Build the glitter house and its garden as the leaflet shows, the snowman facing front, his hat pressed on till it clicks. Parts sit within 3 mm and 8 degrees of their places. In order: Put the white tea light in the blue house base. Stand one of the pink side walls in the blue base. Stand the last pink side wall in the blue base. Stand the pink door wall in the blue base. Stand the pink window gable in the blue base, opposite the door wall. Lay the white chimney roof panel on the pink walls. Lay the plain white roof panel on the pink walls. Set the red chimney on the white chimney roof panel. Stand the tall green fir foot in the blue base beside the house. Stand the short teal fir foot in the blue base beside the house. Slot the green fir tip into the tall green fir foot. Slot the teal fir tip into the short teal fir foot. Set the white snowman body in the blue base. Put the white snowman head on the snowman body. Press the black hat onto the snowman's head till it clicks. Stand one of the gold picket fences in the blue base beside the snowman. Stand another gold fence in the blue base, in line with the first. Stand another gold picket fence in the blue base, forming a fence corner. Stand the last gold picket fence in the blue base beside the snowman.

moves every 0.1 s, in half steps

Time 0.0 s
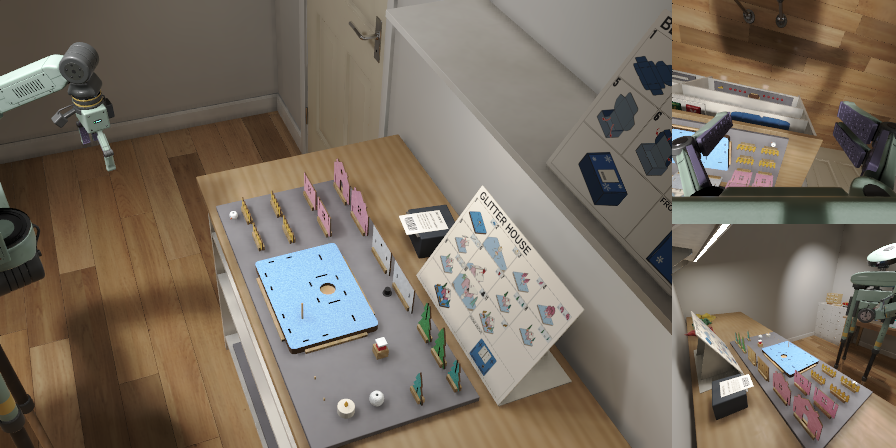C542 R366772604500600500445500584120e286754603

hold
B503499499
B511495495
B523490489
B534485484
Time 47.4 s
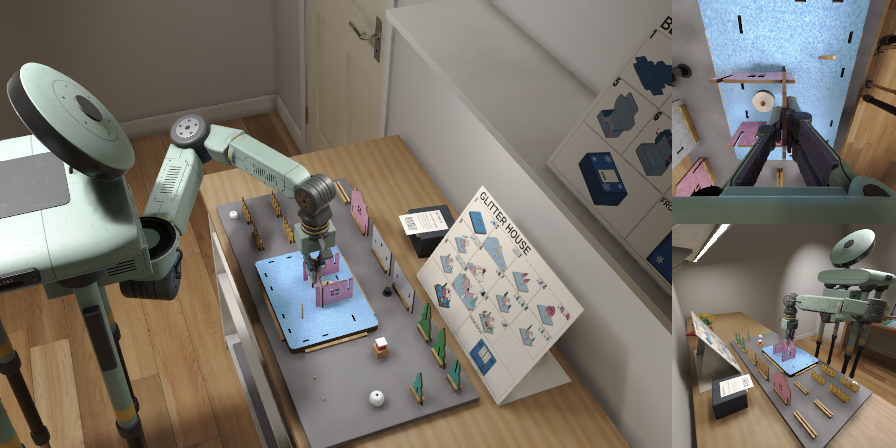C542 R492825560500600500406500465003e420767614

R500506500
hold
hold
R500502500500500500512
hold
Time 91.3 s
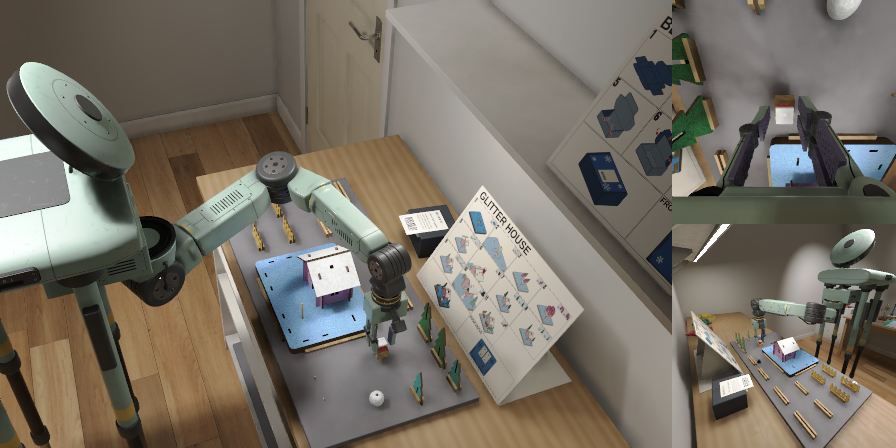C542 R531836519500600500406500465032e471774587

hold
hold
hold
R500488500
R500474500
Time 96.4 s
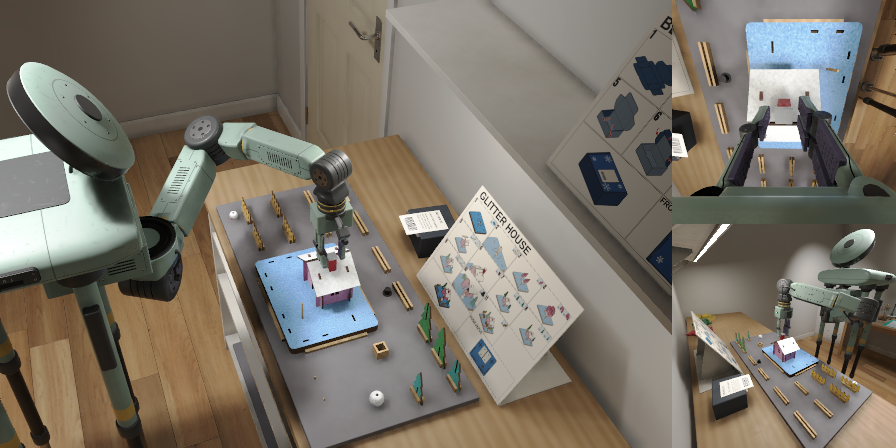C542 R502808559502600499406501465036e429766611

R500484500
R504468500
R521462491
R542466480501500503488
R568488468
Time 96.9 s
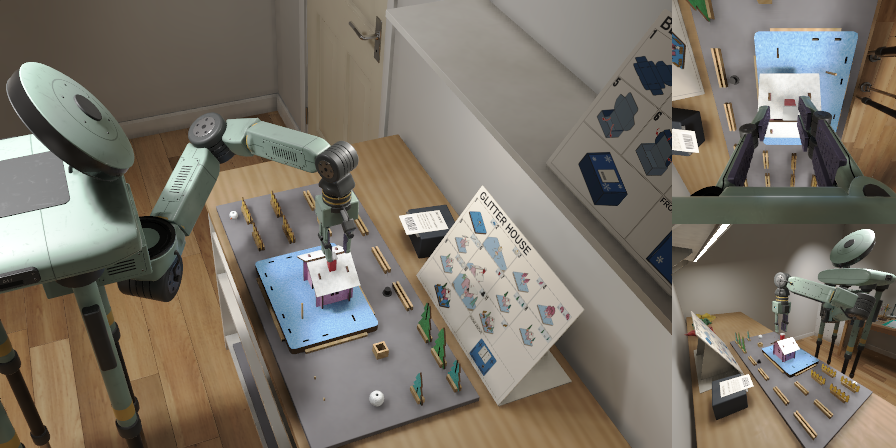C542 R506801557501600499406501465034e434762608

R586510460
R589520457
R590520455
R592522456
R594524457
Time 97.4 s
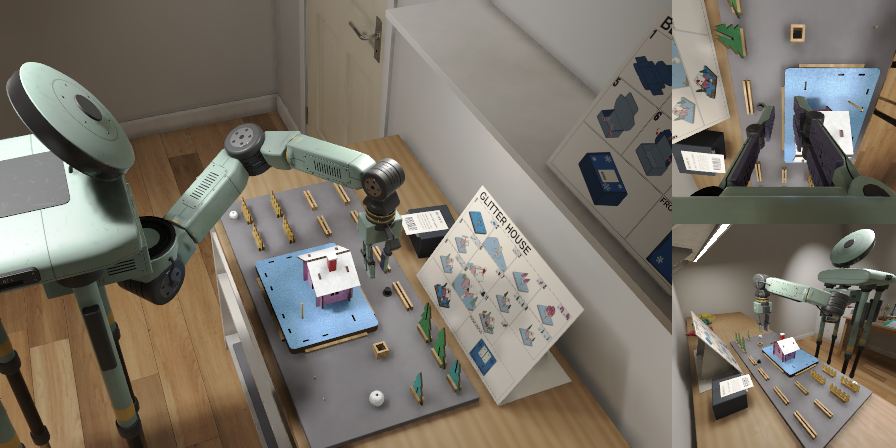C542 R530805546500600499406500465024e456762596

R594524457501498498500
R592522456
R587520456501500498500
R579520462
R555526474501500498500
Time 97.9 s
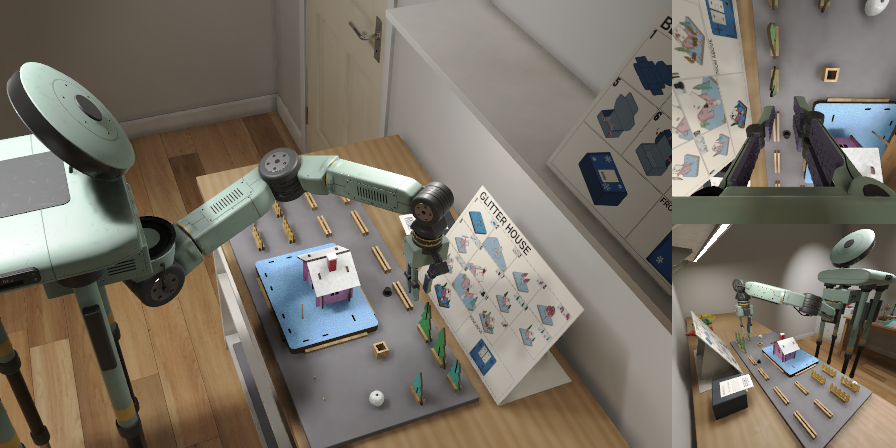C542 R554810535499600499407499464024e476766577

R530530488
R511518498
R503506499
hold
hold
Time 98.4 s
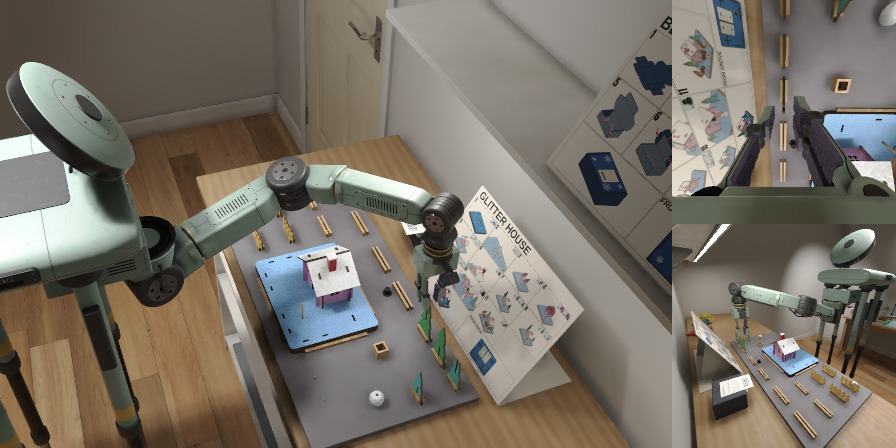C542 R557814533500600500407500464024e479768574

hold
hold
hold
R500516500
R501530503
R501542503
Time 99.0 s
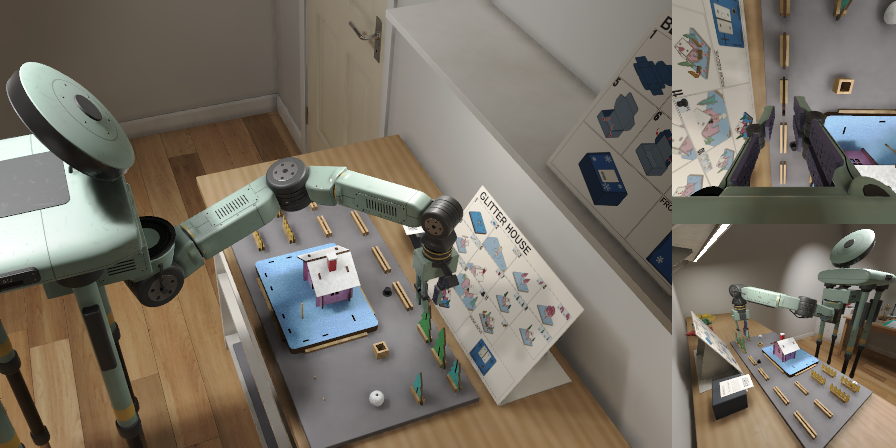C542 R557816533500600500407500464024e479770575

R500546500
R499548497
R500546500
R499534502
R500524500500500500476
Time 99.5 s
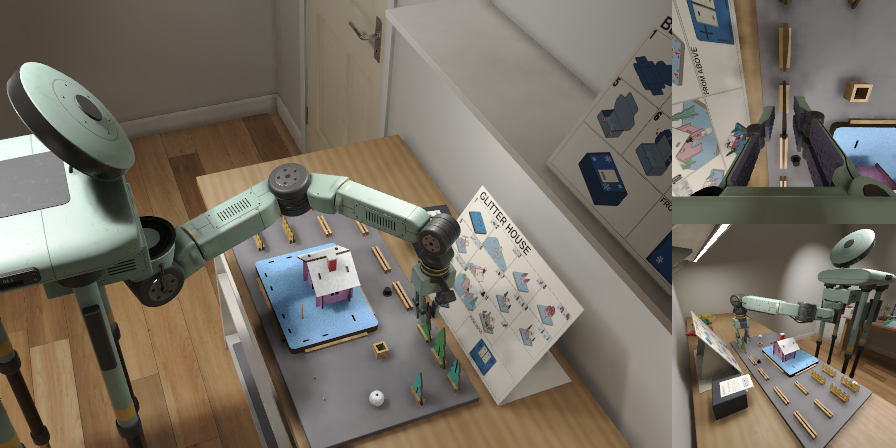C542 R558829533500600500407500464024e479775577

R500512500
R500506500
hold
hold
hold
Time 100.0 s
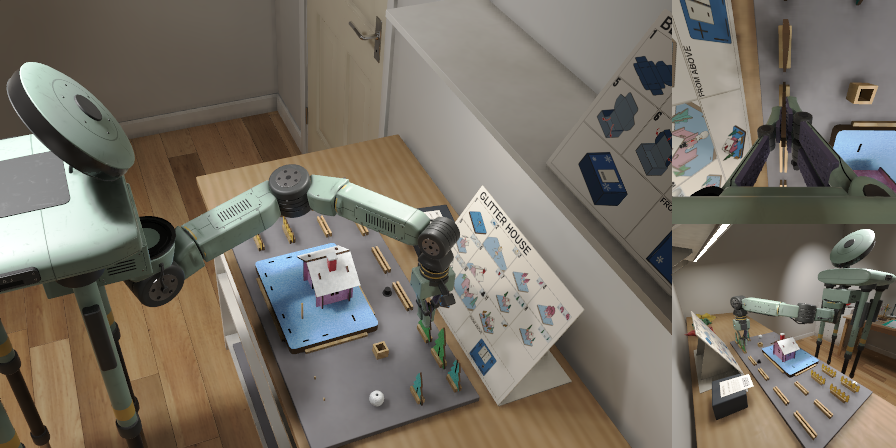C542 R558831533500600500407500464004e479776577

hold
hold
R500488500
R500476500
R500462500
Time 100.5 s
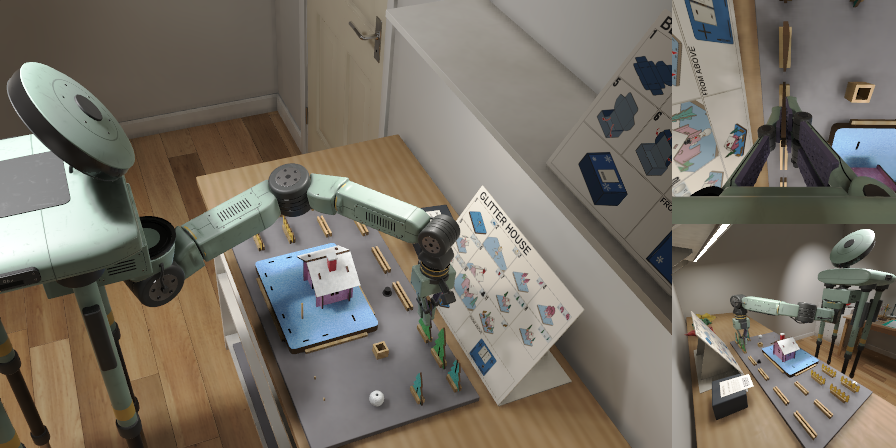C542 R558829533500600500407500464003e479775577

R500456500
R500460500
R500470500
R501484498
hold
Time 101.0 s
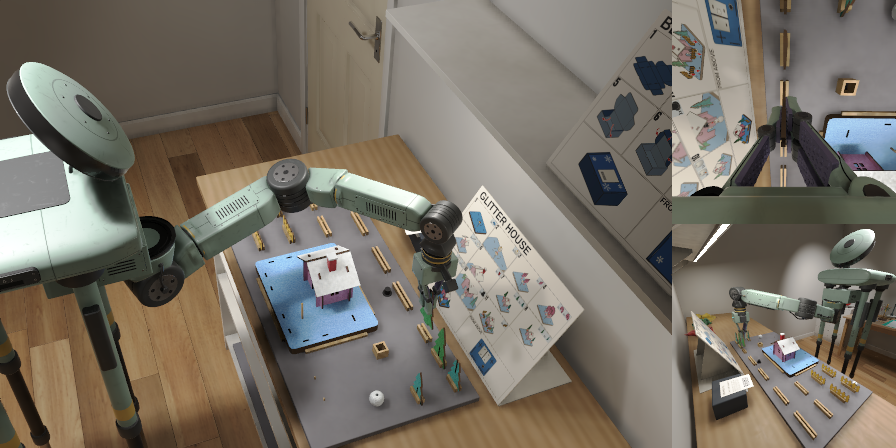C542 R558820533500600500407500464003e479771576

R500500500
hold
R500496500
R499482502
R494462504
R481440516
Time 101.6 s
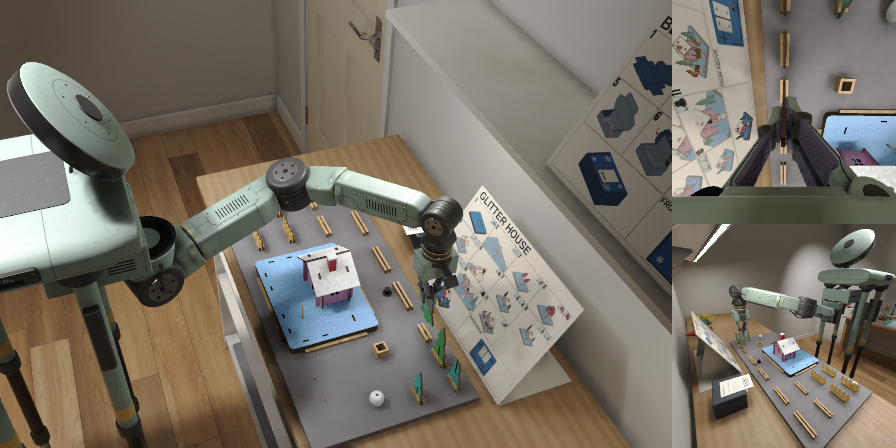C542 R557816533500600500407500464003e478769575

R466428532
R448438551
R436456561
R429466569
R426472570
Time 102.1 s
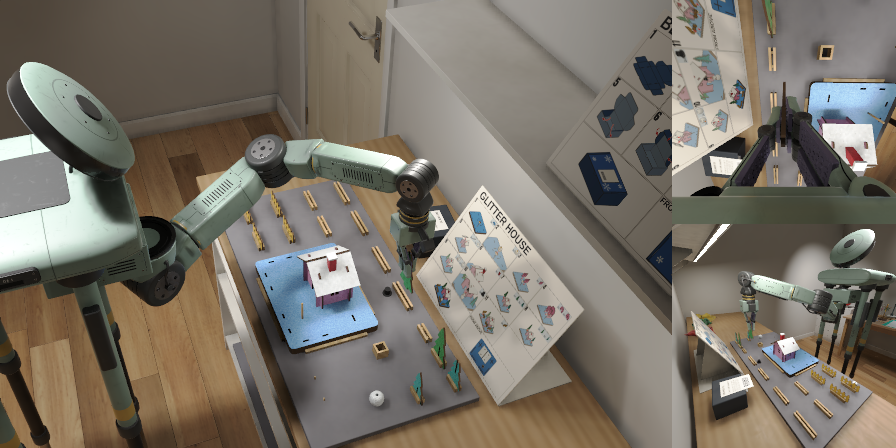C542 R543801547501600500407501464003e465761588

R425474572
R428474569
R426472570
R425474572
R425480572
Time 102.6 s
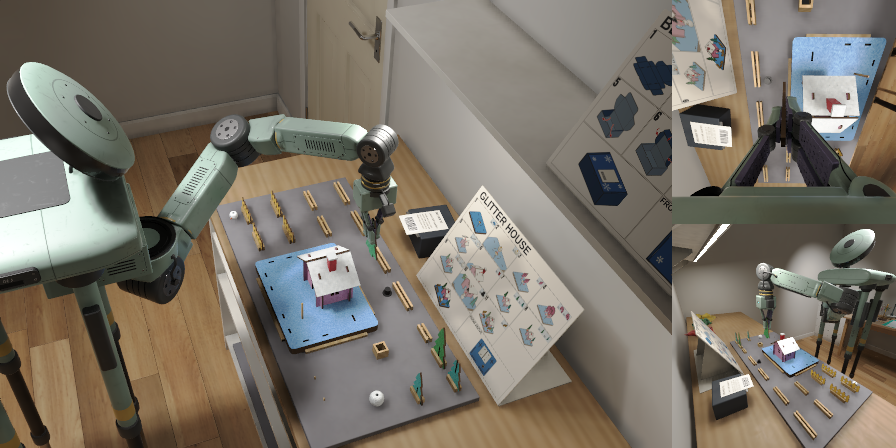C542 R523794566501600500407501464003e444758602

R425486572
R425498572
R426514570500500500500
R432536566
R439558558e416520523
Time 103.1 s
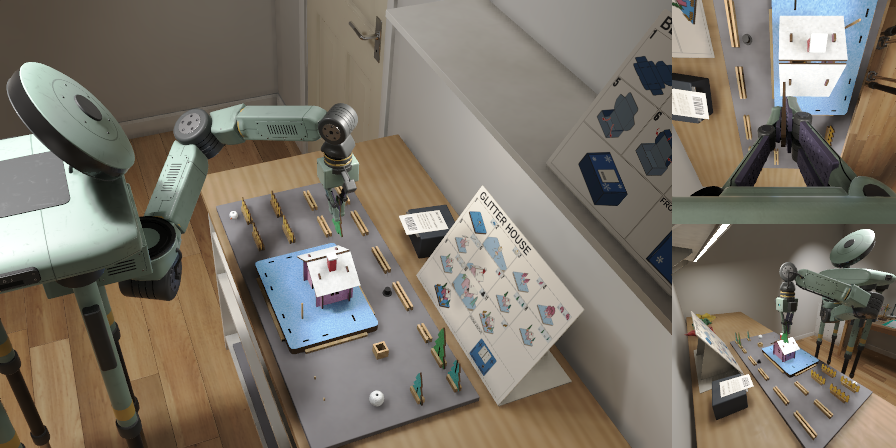C542 R505794583502600500407502464003e421763612

R455578545e432520517
R466588532
R479594522
R487592512
R494574504
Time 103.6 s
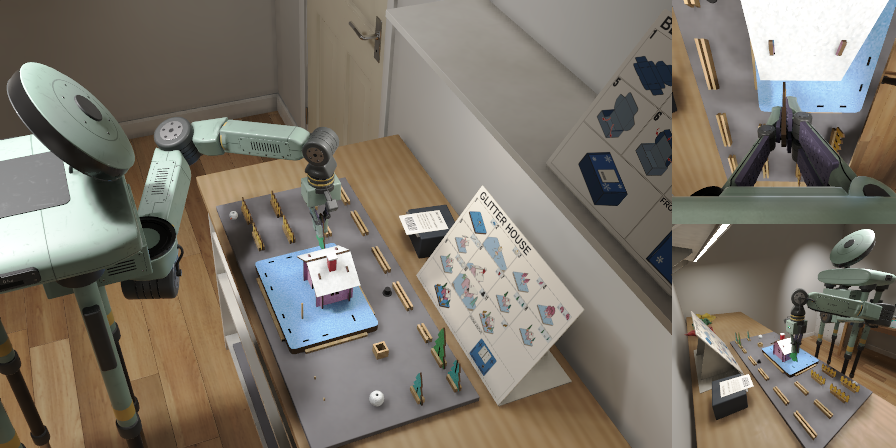C542 R495819592501600500407501464003e409772616

R499546502
R500522500
R500506500
R500500500
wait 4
R500502500500502500500
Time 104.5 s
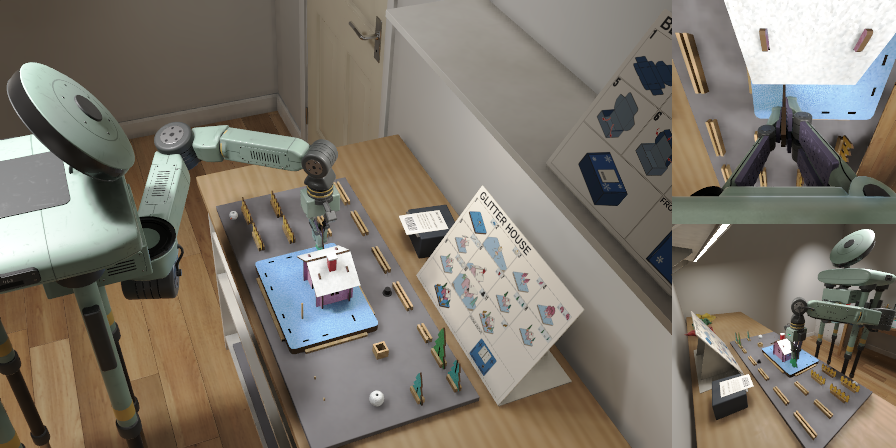C542 R495825592501600500407501464003e408775617

R500504500
R500504500
R500504500
R502502501
R504502501
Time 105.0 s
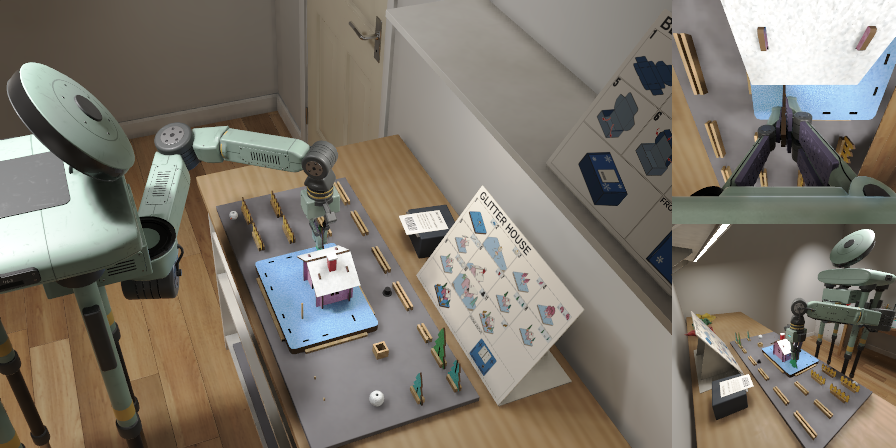C542 R495826593501600500406501465003e408776617

R506500502
hold
R502502501
R498506499
R496510499
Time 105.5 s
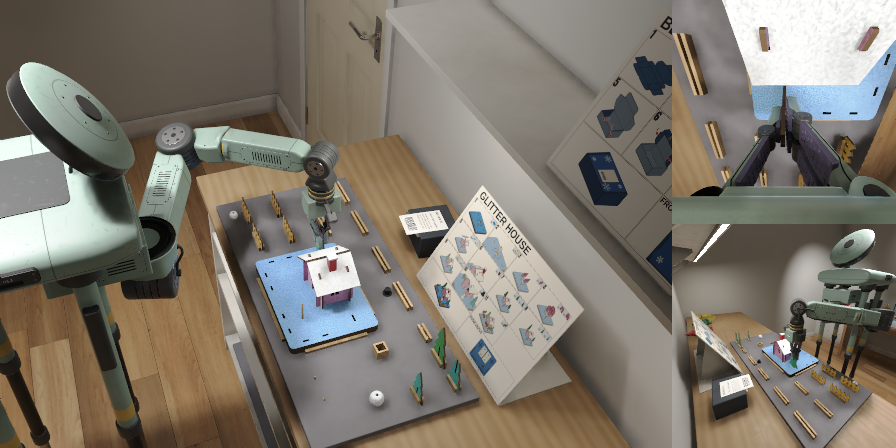C542 R496826593500600500406500465003e409776617

R497512501
R500508500
hold
R500502500
hold
R500502500500500500512
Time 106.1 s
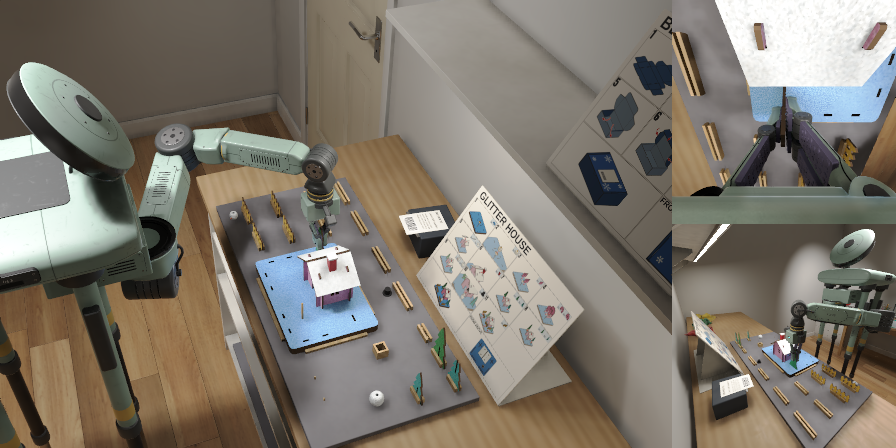C542 R495828593501600500406501465003e408777617

hold
hold
hold
hold
hold
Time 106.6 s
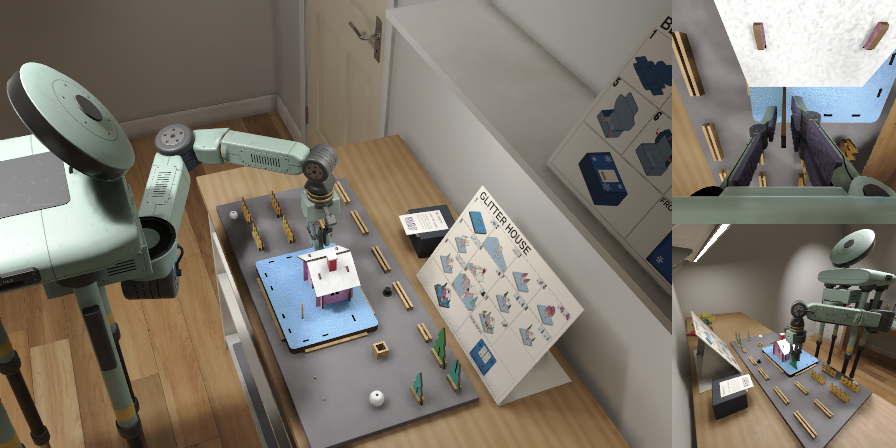C542 R495829593501600500406501465018e408777617

hold
hold
hold
hold
hold
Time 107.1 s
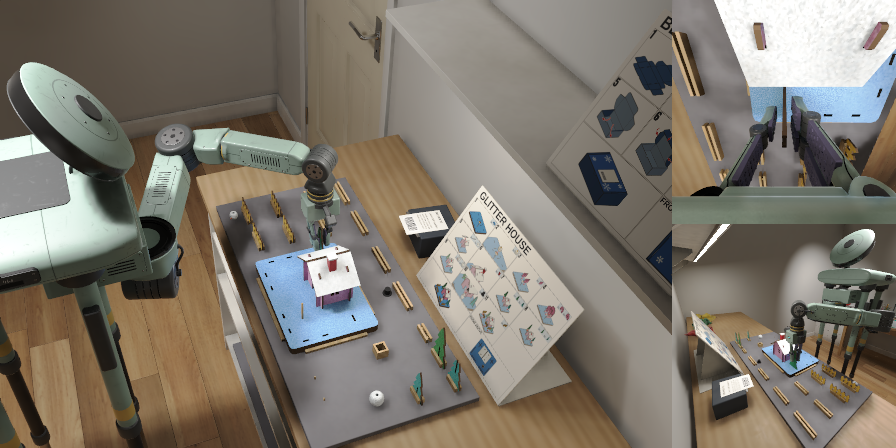C542 R495829593501600500406501465018e408777617

hold
hold
R500496500
R500482500
R500466500
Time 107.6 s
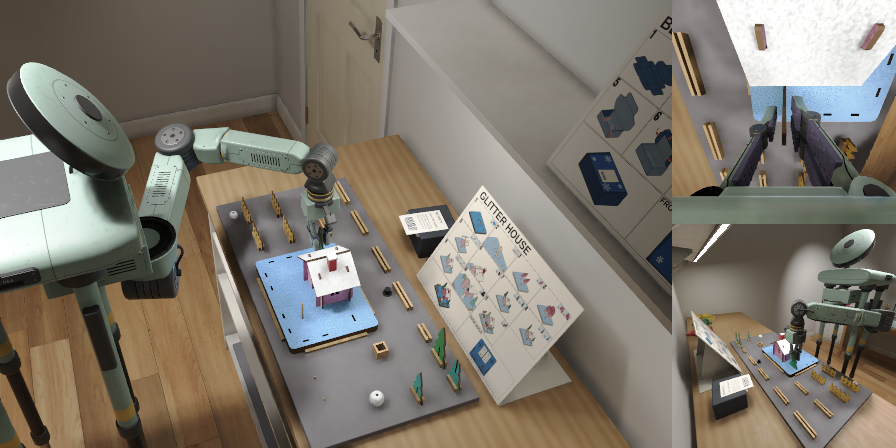C542 R495827593501600500406501465018e408776617

R500454500
R500448500
R500448500
R503448497
R515442482
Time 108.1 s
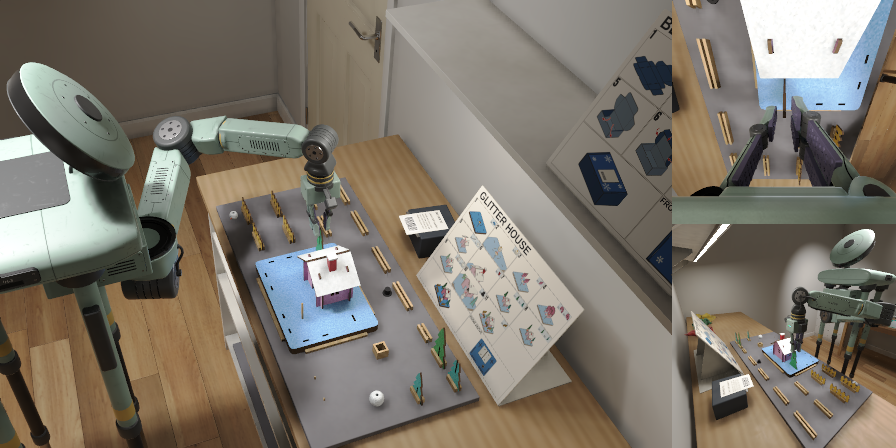C542 R495813592501600500406501465018e409770616

R530442462500500500506
R546466441
R562492423
R568508417
R567510414
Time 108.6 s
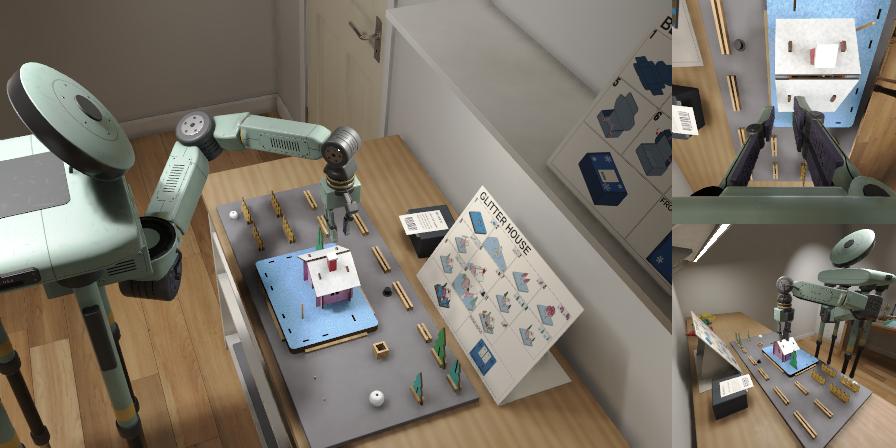C542 R508806576501600500406501465024e426763611

R567508414500500500500
R567508414
R569508415
R566508418
R566508416
